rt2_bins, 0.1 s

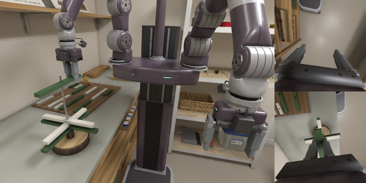R 270 -341 308, -1 0 -100, 4 100 0, 23. L 499 247 239, 0 0 -100, 0 100 0, 94. Base. Camera 867 81 531, -90 -19 -39, -22 98 2

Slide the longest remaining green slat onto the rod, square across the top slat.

0 128 128 111 128 128 128 255 128 128 128 128 128 128 0 128 128 128
